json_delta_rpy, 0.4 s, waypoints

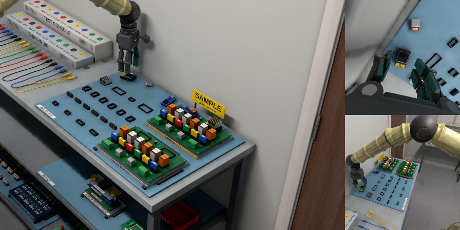R 968 -159 76, 0 -1 -100, -95 -31 0, 57. Base. Camera -365 -1565 1147, 63 54 -56, 68 -73 6

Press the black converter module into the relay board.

{"arm": {"position": {"x": -0.2, "y": -1.3, "z": -31.0}}}
